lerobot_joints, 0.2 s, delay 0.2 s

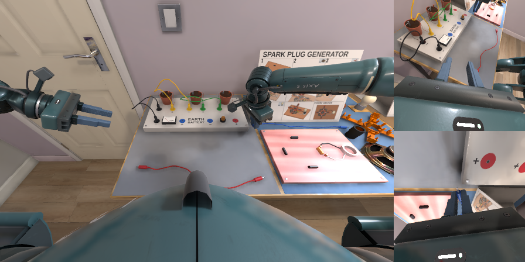R joints 104 39 -115 102 -97 84 -46, 484 -238 54, 11 -29 -95, 95 31 1, 10. L joints 109 90 -111 112 -40 57 -69, 404 279 160, 25 -80 -55, -96 -29 -1, 36. Torso joints 314. Base. Head 0 49. Camera 108 0 439, 66 0 -75, 0 -100 0
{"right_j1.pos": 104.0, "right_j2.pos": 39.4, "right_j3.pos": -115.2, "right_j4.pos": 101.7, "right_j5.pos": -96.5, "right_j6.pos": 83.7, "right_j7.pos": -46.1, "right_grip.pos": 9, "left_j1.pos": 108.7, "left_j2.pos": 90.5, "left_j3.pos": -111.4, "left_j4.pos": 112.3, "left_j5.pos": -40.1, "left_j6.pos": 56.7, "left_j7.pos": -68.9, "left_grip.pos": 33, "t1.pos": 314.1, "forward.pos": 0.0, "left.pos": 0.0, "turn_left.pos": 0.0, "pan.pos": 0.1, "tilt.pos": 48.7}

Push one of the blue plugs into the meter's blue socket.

{"right_j1.pos": 104.0, "right_j2.pos": 33.4, "right_j3.pos": -114.0, "right_j4.pos": 108.8, "right_j5.pos": -96.2, "right_j6.pos": 84.4, "right_j7.pos": -39.8, "right_grip.pos": 0, "left_j1.pos": 108.7, "left_j2.pos": 90.4, "left_j3.pos": -111.4, "left_j4.pos": 112.3, "left_j5.pos": -40.1, "left_j6.pos": 56.7, "left_j7.pos": -69.0, "left_grip.pos": 33, "t1.pos": 314.4, "forward.pos": 0.0, "left.pos": 0.0, "turn_left.pos": 0.0, "pan.pos": 0.0, "tilt.pos": 48.7}
